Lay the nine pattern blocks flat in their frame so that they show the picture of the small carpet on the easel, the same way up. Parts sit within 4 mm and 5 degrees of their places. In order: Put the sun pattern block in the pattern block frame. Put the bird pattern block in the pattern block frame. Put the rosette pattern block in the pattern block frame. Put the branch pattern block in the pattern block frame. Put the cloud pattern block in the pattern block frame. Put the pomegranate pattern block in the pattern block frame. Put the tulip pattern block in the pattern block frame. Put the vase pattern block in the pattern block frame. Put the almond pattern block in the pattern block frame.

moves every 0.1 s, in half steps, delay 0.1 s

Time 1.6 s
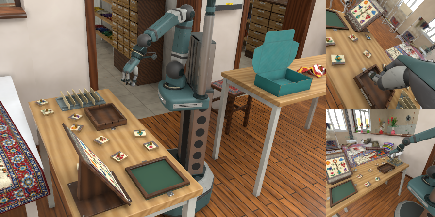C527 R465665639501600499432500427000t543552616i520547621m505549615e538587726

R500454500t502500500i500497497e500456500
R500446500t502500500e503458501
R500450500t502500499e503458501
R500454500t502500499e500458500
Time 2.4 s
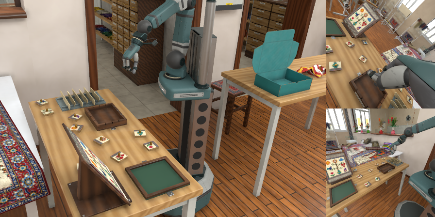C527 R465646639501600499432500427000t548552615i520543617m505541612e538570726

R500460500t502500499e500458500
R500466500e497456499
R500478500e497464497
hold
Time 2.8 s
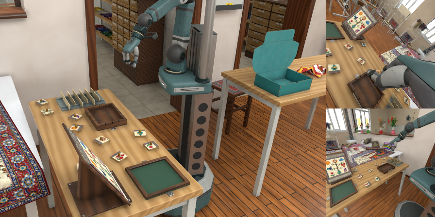C527 R465638639501600499432500427000t550553614i520543617m505541612e538561726

hold
hold
hold
hold
R490500507500504500500
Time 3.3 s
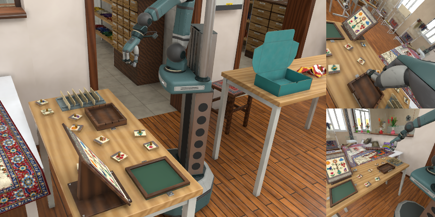C527 R465638639501600499432500427000t550552614i520543617m505541612e538559725

R479500515500508500500
R460504527502514499500
R441508539503520497500
R422518558505526494500
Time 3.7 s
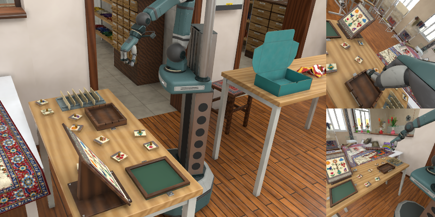C527 R460638642501600500428500431000t551552614i520543617m505541612e538559724

R410526574508530491500
R410538587511532488500
R412546594512532486500
R418550601512530484500
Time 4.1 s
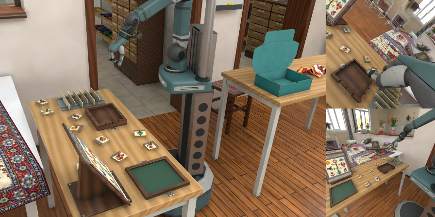C527 R444643655508600504416509447000t551552614i520543617m505541612e532557716

R426554605511530482500
R433560607510530478500
R439562607510528478500
R446564609508526479500
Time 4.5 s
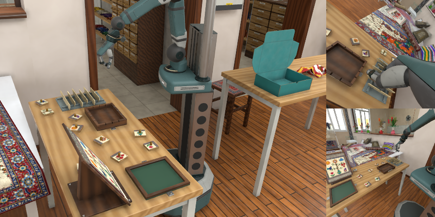C527 R429654674523597508409524468000t551552614i520543617m505541612e517558710

R453566613506526477500
R458568616506528477500
R465570616504526478500
R473570615502526479500
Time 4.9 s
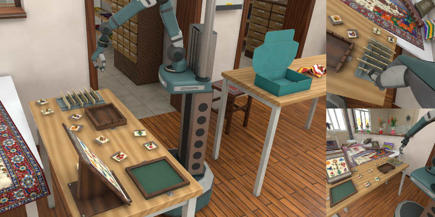C527 R419668695540591506410541487000t551552614i520543617m505541612e499562709

R480568617500526481500
R485568620499526484500
R491566618499526484500
R497562612498526486500
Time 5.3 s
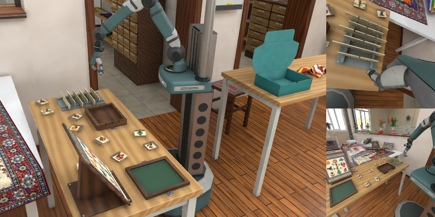C527 R415681718553585498416553504000t551552614i520543617m505541612e483570716

R503556604498524492500
R506544586499518496500
R507532569499514498500
R506520546499510498500
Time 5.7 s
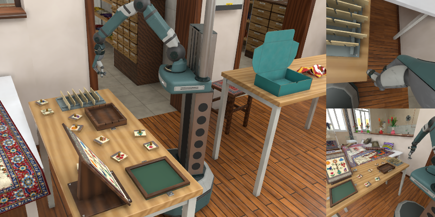C527 R415693739558580487422560517000t551552614i520543617m505541612e474577727

R505512528500508500500
R502506512
hold
hold
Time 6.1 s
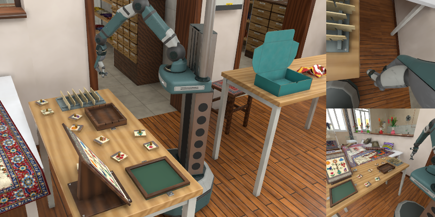C527 R415696746558580483423560522000t551552614i520543617m505541612e472579731

hold
B500500503
B500500511
B500500523
B500500536
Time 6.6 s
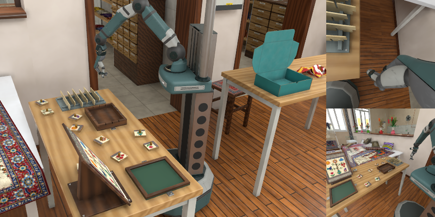C527 R415696745558580484423560521000t551552614i520543617m505541612e472579730

R501500497 B500500548
B500500557
R499500498 B500500565
R499500498 B500500572
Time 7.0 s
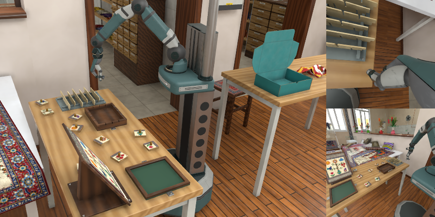C527 R412696728560580492421560511000t551552614i520543617m505541612e471579721

R499500498500498500500 B500500578
B500500580
B500500581
B500500579
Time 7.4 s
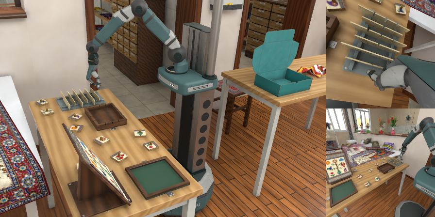C527 R413696699560580506420560493000t551552614i520543617m505541612e471579705

B500500576
B500500572
B500500565
B500500556
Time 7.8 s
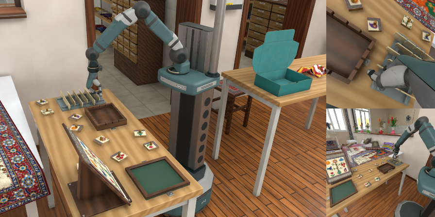C527 R420696671557580519424560475000t551552614i520543617m505541612e476579690

B500500545
B500500534
R499500503 B500500522
R499500503500502500500 B501500510
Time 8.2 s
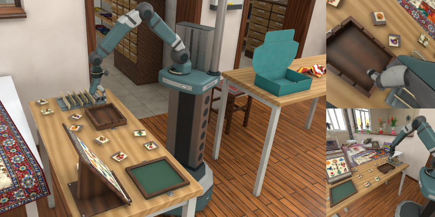C527 R427696655554580527428560465000t551552614i520543617m505541612e480579681

R499500503 B506500502
B518500499
B533500499
R497502497 B546500499
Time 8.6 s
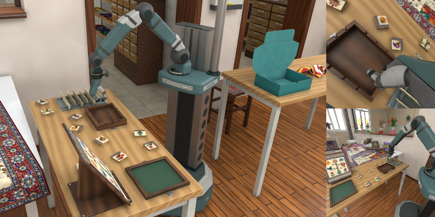C527 R427696651554580527429560464000t551552614i520543617m505541612e479579678

B556500498
B561500498
B563500499
B561500499
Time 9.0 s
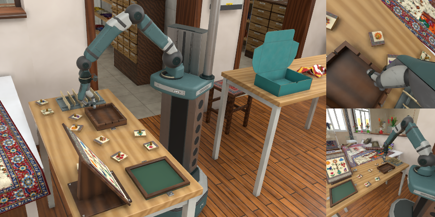C527 R413696633554580527428560464000t551552614i520543617m505541612e466579660

B556500499
B547500499
B535500500
B520500500
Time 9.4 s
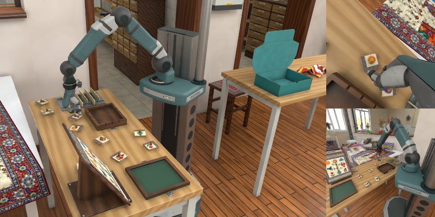C527 R399696614554580527429560465000t551552614i520543617m505541612e452579641

hold
hold
hold
hold
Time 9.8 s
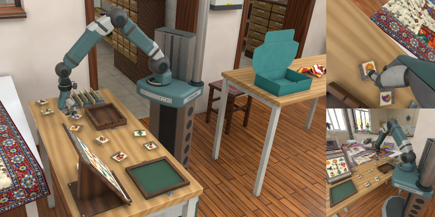C527 R397696610554580527428560465000t551552614i520543617m505541612e449579637

hold
hold
R501502496
R501508491500498500500
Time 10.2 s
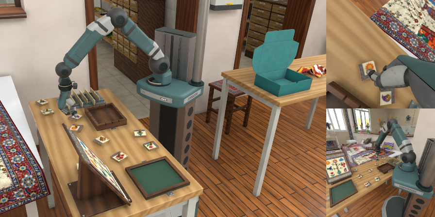C527 R397696610554580527428560465000t551552614i520543617m505541612e449579637

R502520487500496500500
R502530487500496500500
R503534489
R502534493
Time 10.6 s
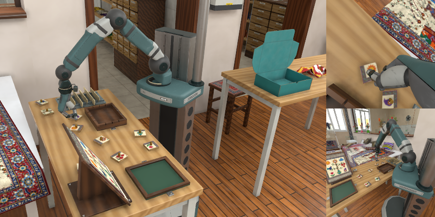C527 R397700608553580528429560463000t551552614i520543617m505541612e448581635

R501532497
R500528500
R500524500
R500522500
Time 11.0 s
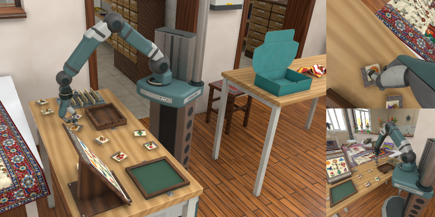C527 R397706607553580528429560463000t551552614i520543617m505541612e445585634

R500516500
R500512500
hold
hold
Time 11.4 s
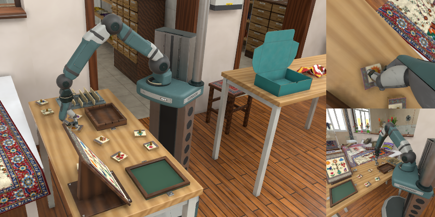C527 R398710607553580528429560463000t551552614i520543617m505541612e443587633

hold
Rt495500502
hold
Rt495500502
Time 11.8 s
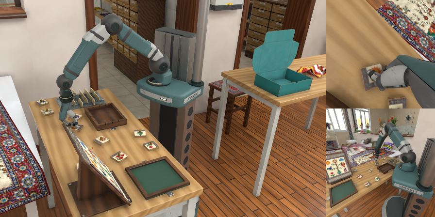C527 R398710607553580528429560463000t548552615i520543617m505541612e443587633

Rt495499502
Rt495498502i500499500
Rt495498502
Rt495497503i500498500
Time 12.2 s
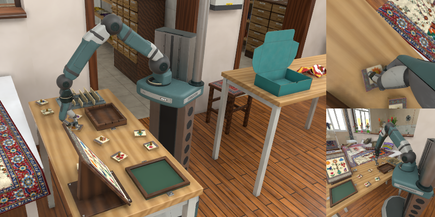C527 R397710607553580528429560463000t545551617i520543617m505541612e443587633

Rt495498502i500499500
Rt495500501
hold
hold
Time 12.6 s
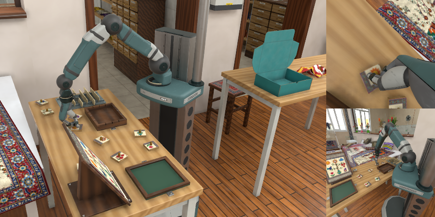C527 R398710607553580528429560463000t544548618i520542618m505541612e443587633

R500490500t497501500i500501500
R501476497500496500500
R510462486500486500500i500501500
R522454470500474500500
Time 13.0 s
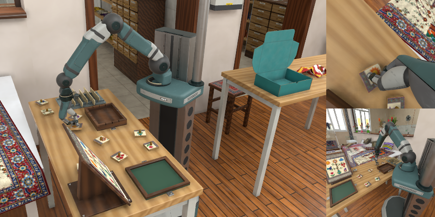C527 R398707607553580529430560461000t544549618i520544618m505541612e444586633

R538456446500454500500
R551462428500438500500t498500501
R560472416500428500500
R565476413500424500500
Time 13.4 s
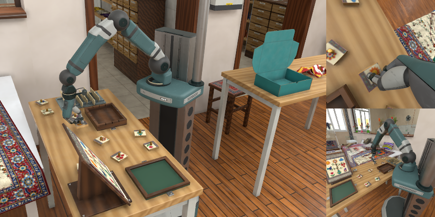C527 R406698595539580546448560439000t545548618i520544618m505541612e452581629

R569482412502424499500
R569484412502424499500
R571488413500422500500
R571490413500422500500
